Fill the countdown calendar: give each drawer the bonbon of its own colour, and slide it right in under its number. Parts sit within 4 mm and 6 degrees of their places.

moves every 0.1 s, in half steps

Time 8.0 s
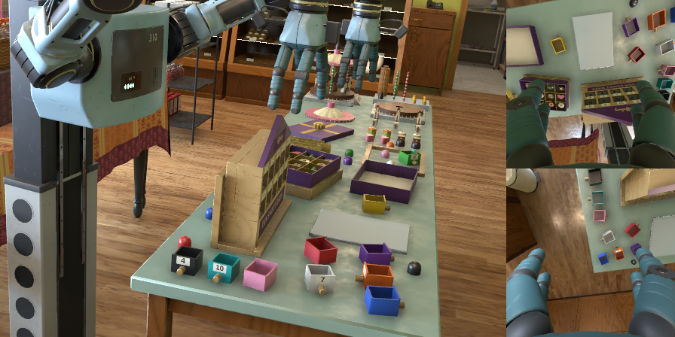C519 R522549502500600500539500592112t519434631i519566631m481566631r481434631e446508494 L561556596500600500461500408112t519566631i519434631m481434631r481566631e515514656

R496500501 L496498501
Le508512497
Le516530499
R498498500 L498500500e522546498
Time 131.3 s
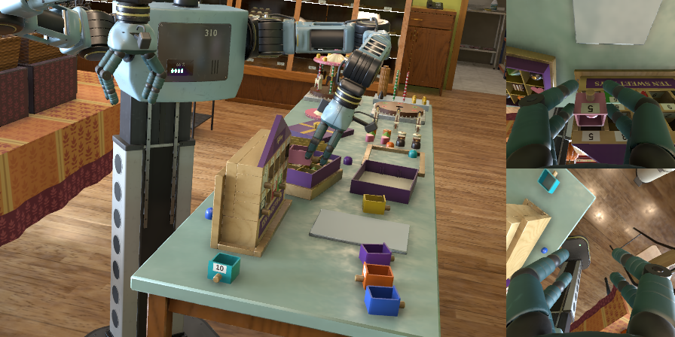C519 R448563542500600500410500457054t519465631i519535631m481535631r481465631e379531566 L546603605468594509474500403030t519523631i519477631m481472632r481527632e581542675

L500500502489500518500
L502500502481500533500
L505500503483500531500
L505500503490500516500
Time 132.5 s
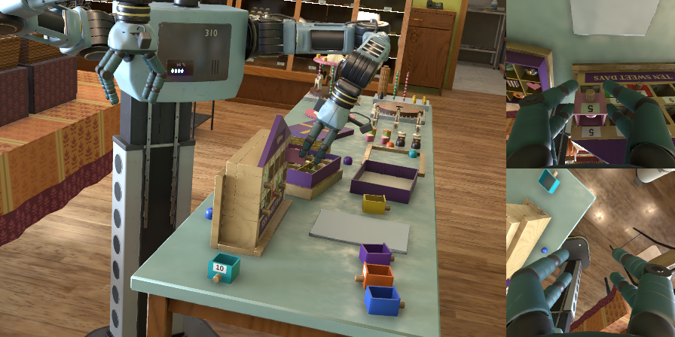C519 R448563542500600500410500457054t519465631i519535631m481535631r481465631e379531566 L542603606464593507474498403030t519523631i519477631m481472632r481527632e581543676

L459500511
L463500510t500507500i500493500m500536484r500464484
L473500508t500519500i500481500m500525490r500475490
L485500507t500526500i500474500m500515495r500485495
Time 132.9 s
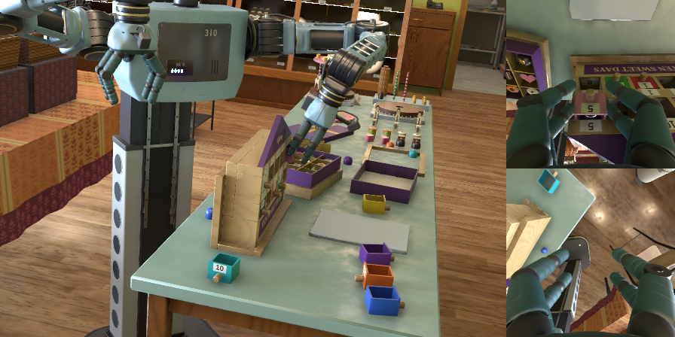C519 R448563542500600500410500457054t519465631i519535631m481535631r481465631e379531566 L536603608465593507474498403042t519530631i519471631m481472632r481528632e581543676

L492500503m500511497r500489497
L496500503m500507498r500493498
L498500502502500498500m500504499r500497499e499492496
Lm500500499r500501500
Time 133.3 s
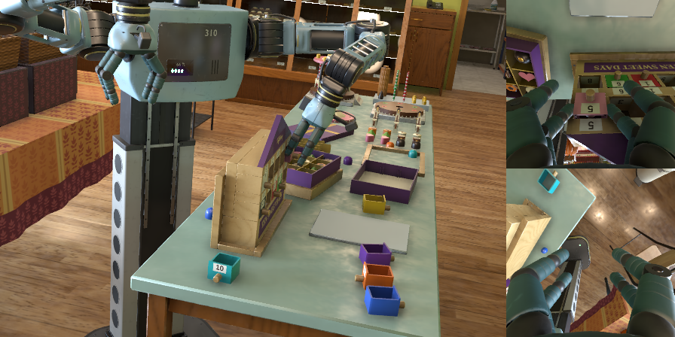C519 R448563542500600500410500457054t519465631i519535631m481535631r481465631e379531566 L535604608465593508474498403083t519550631i519451631m481471631r481529631e581543675

L500500502502500498500m500496500r500504500
L500500502502500498500m500493500r500508500
L502498502502500498500m500490500r500511500
L504496501t500494500i500505500m500495500r500505500
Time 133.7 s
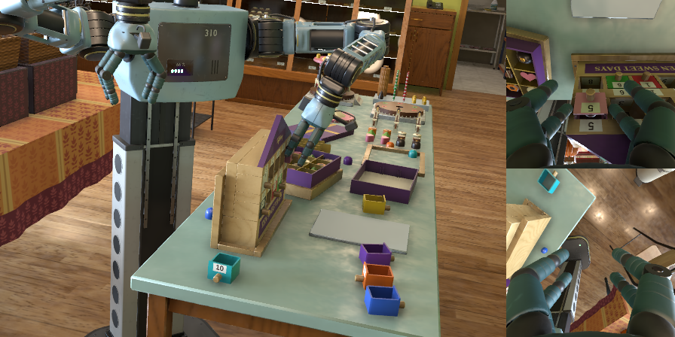C519 R448563542500600500410500457054t519465631i519535631m481535631r481465631e379531566 L535604608466594509474499403083t519550631i519450631m481465631r481536631e580542675

L510496500t500490500m500496500r500504500
L516498497t500488500i500511500m500502500r500497500
L523498494500496500500t500499500i500502500r500498500
L526496486500490500500t500494500i500513500m500515498r500485498
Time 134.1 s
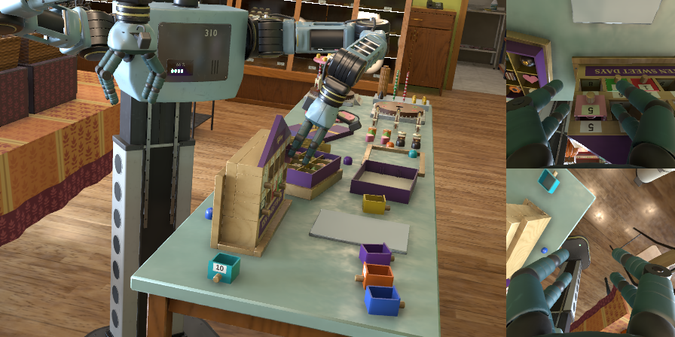C519 R448563542500600500410500457054t519465631i519535631m481535631r481465631e379531566 L538603607466594509474500403066t519540631i519458631m481463631r481537631e581542675

L515498469500484500500i500505500m500502500r500498500
L501500457500480500500t500495500i500505500m500499500
L486502466500484498500t500498500i500502500
L477502485500490498500t500499500r500503500
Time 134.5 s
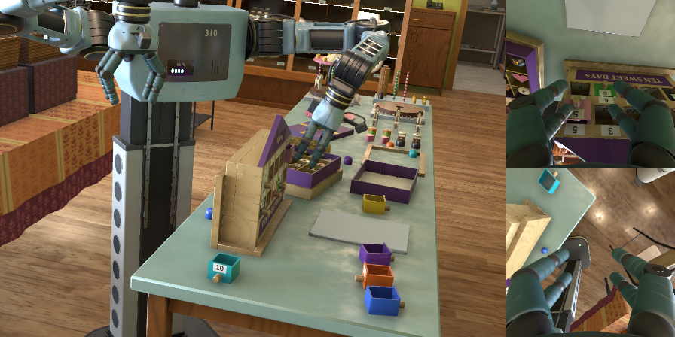C519 R448563542500600500410500457054t519465631i519535631m481535631r481465631e379531566 L539603601465594506484500401057t519536631i519463631m481466631r481534631e580542671

L472500503
L471500509
L475500510
L481500507
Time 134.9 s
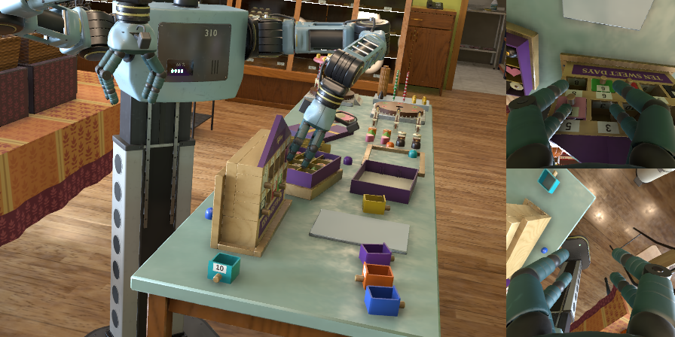C519 R448563542500600500410500457054t519465631i519535631m481535631r481465631e379531566 L535603601466594505486500401055t519535631i519464631m481465631r481535631e580542670

hold
L496498503
L517496505500504502500
L536494508500508500500
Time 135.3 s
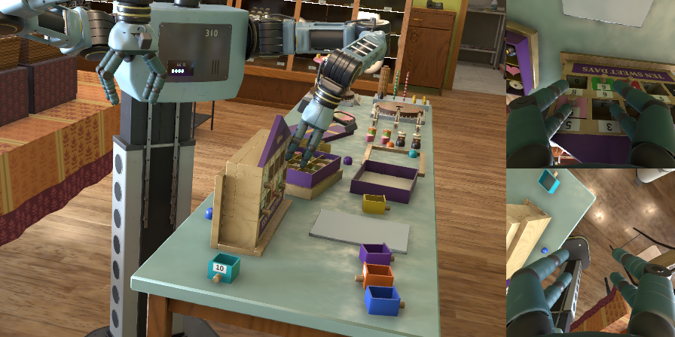C519 R448563542500600500410500457054t519465631i519535631m481535631r481465631e379531566 L535603602466594505485500401055t519535631i519464631m481465631r481535631e580542670

L535496506
hold
hold
hold
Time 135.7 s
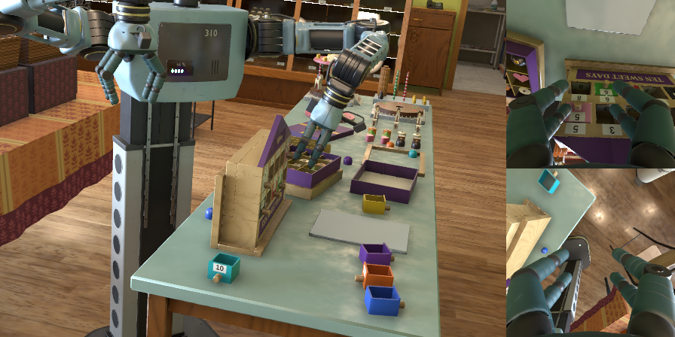C519 R448563542500600500410500457054t519465631i519535631m481535631r481465631e379531566 L539603602466594506483500402055t519535631i519464631m481465631r481535631e580542672

hold
hold
hold
L512492500498506500500t500495500i500505500m500505500r500495500
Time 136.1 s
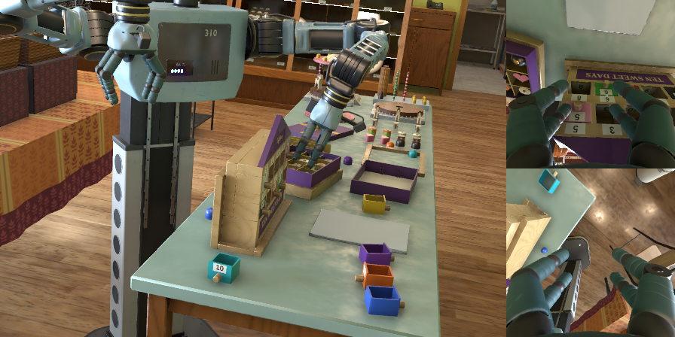C519 R448563542500600500410500457054t519465631i519535631m481535631r481465631e379531566 L539603602466594506482500402055t519535631i519464631m481465631r481535631e580542672

L524480496498514498500
L525452494497538496500t500495500i500505500m500505500r500495500e492476477
L519426495497562492500t500495500i500505500m500505500r500495500
L508406497497584492500t500499500i500501500m500501500r500499500
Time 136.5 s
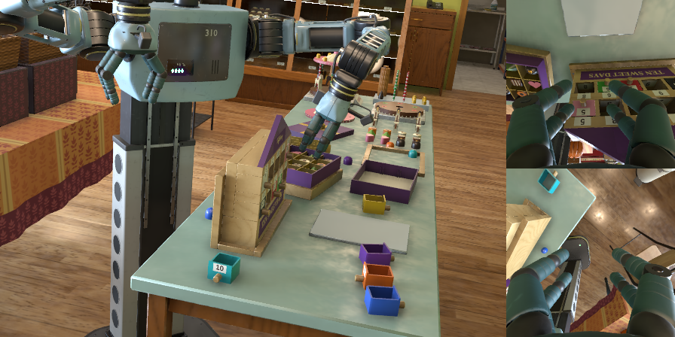C519 R448563542500600500410500457054t519465631i519535631m481535631r481465631e379531566 L543596601470595511463499407044t519530631i519469631m481470631r481530631e579539669

L498402500497596492500t500493498i500510498m500510498r500490498
L485408507499602494500t500498500i500503500m500503500r500497500
L474416514500604498500t500494498i500509498m500509498r500491498
L459430523504604501500t500501501i500499501m500498501r500502501e473460458
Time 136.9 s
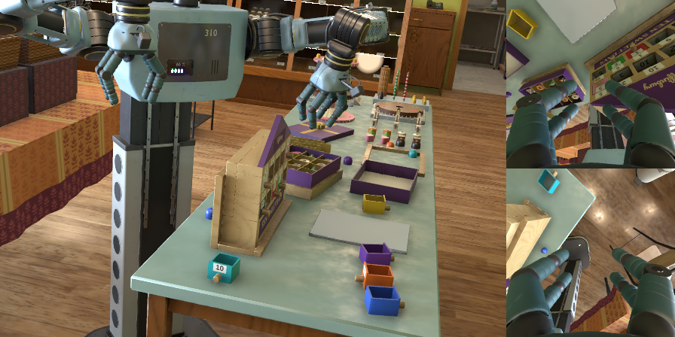C519 R448563542500600500410500457054t519465631i519535631m481535631r481465631e379531566 L542580602484596523417500444034t519525631i519475631m481476630r481525631e576533661

L446444531511604502500e463440459
L437458537519604503500e451422459
L429470540524604500500i500498500e436412458
L424480543530604497500e420406454
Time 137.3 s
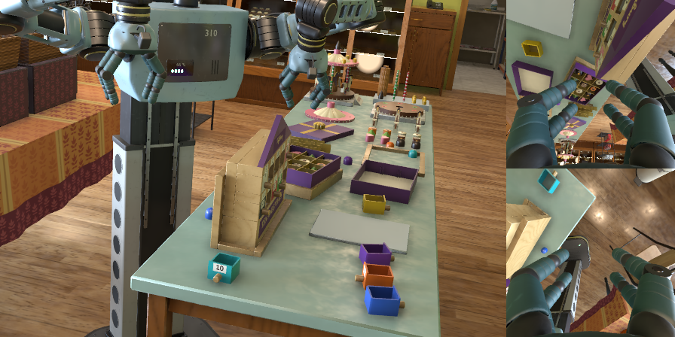C519 R448563542500600500410500457054t519465631i519535631m481535631r481465631e379531566 L532571608502593537400501505037t519527631i519474631m481474631r481526631e568520655

L420488545533604491500e401404451
L415494550536602484500e379404453
L410502555535600478500e363416455
L403516562532590474500e359436456
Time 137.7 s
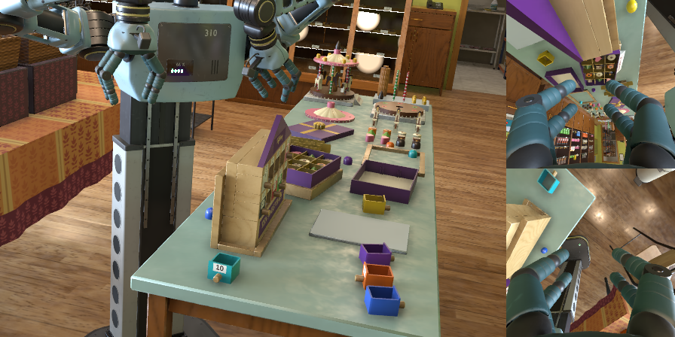C519 R448563542500600501410500457054t519465631i519535631m481535631r481465631e379531566 L518570616537582543423501564037t519527631i519473631m481473631r481527631e548504646

L399532565524576476500e368468450
L405558562516548483500e392496447
L416582554e414520445
L436612543e435548436
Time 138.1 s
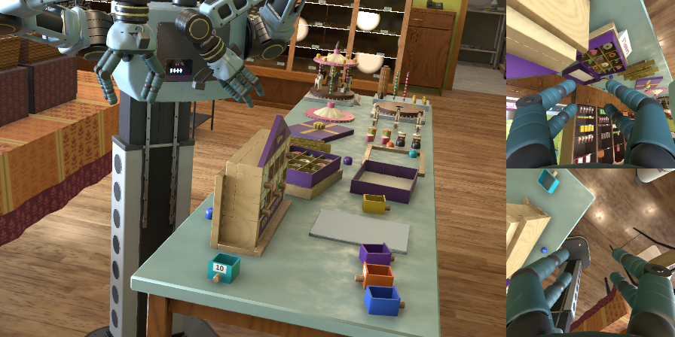C519 R447563542500600500410500457054t519465631i519535631m481535631r481465631e379531566 L501578626561571535450501587037t519527631i519473631m481473631r481527631e527500637

L454634532e448568431
L473650519e471596424
L485654510e493626422
L493642505e513642431
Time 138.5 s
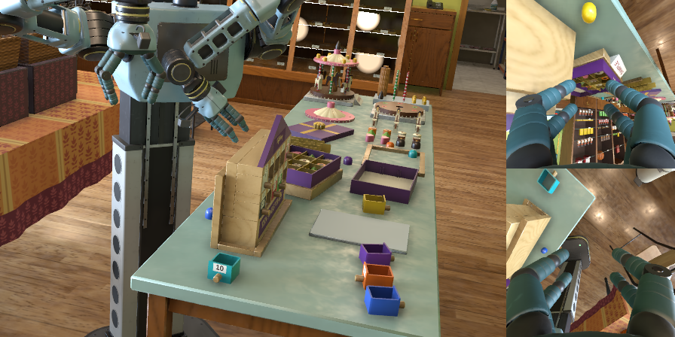C519 R447563542500600500410500457054t519465631i519535631m481535631r481465631e379531566 L495603630561571536450500586037t519527631i519473631m481473631r481527631e519516624

L497622505e526638449
L499590504e527612469
L499558504e524582484
L498530502e517546493
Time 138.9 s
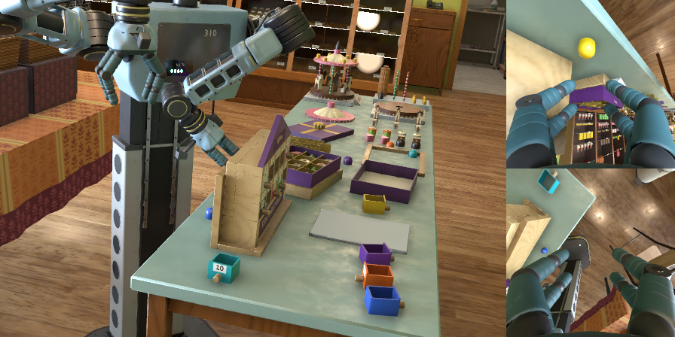C519 R448563542500600500410500457054t519465631i519535631m481535631r481465631e379531566 L495621630560571536449500586037t519527631i519473631m481473631r481527631e523536617

hold
L500504502
hold
hold
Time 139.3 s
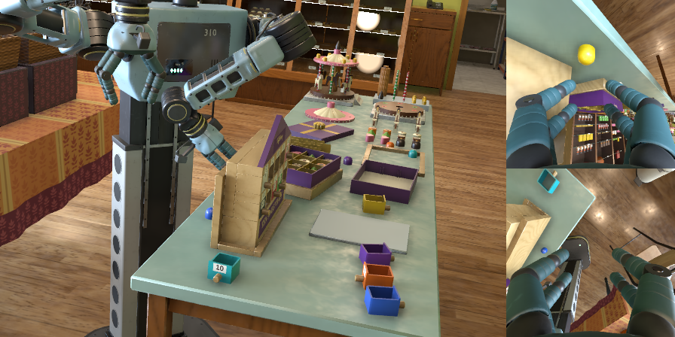C519 R447563542500600500410500457054t519465631i519535631m481535631r481465631e379531566 L495622630560572535449500586037t519527631i519473631m481473631r481527631e524539617

L507508503e508508501
L511518502e514524500
L512530502e518540499
L511540502
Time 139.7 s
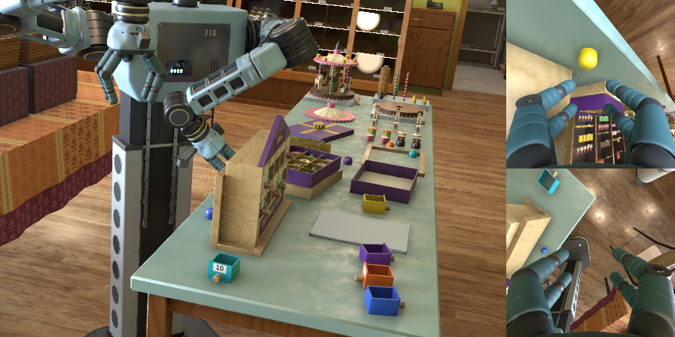C519 R448563542500600500410500457054t519465631i519535631m481535631r481465631e379531566 L496626630560572535449500586037t519527631i519473631m481473631r481527631e526542617

L509544503
L503540504e500536498
L500530502e506534501
L500520502t500494500i500506500m500506500r500493500e511532502
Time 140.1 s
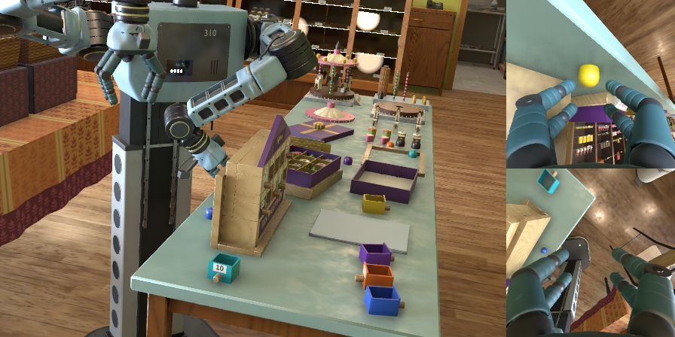C519 R447563542500600500410500457054t519465631i519535631m481535631r481465631e379531566 L497633630560572535449500586037t519526631i519473631m481473631r481527631e526549617

Lt500497500i500502500m500502500r500497500e511518502
L500506502t500495499i500507499m500508498r500492498
L500502502t500494500i500505500m500505500r500494500
Lt500495500
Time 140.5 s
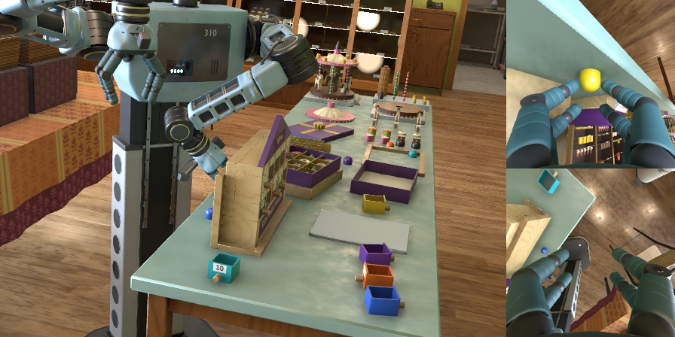C519 R448563542500600500410500457054t519465631i519535631m481535631r481465631e379531566 L497634630560572535449500586024t519520631i519480631m481480631r481519631e527552617

Lt500496500i500504500m500503500r500496500
Lt500500499i500499500m500504500r500496500
Lt500497499i500504499m500503499r500496499
Lt500496499i500505499m500504499r500496499
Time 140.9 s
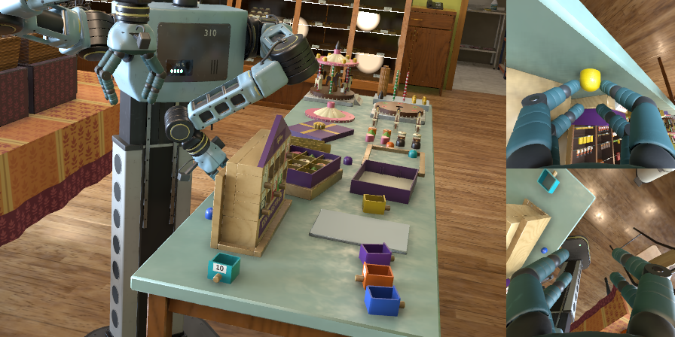C519 R448563542500600500410500457054t519465631i519535631m481535631r481465631e379531566 L497634630560572535449500586022t519518631i519480631m481483630r481515631e527552617

hold
Lr500498499
Li500505498
L501496504
L501488504
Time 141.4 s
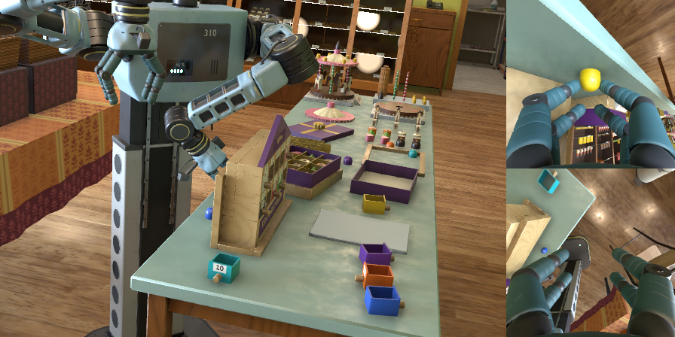C519 R448563542500600500410500457054t519465631i519535631m481535631r481465631e379531566 L497634630560572535449500586021t519518631i519481631m481485630r481513630e527552617

L499472504
L491448506
L483420507
L485388507
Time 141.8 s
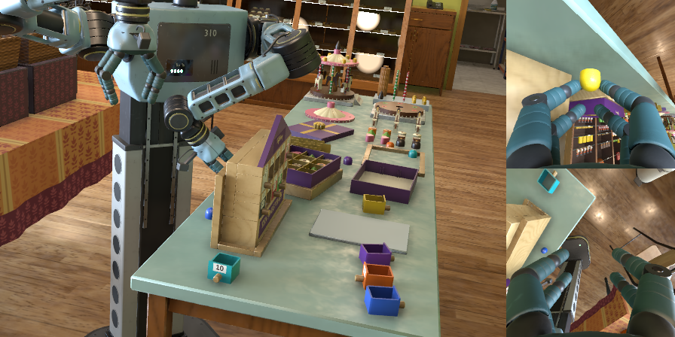C519 R448563542500600501410500457054t519465631i519535631m481535631r481465631e379531566 L496626630560572535449500586021t519518631i519481630m481485630r481513630e528547617

L493362505e514406514
L509350507t500496499i500505499m500501500r500499500e513370528
L526352512i500506499e512344549
L554372522i500507498m500502499r500498499e528348570
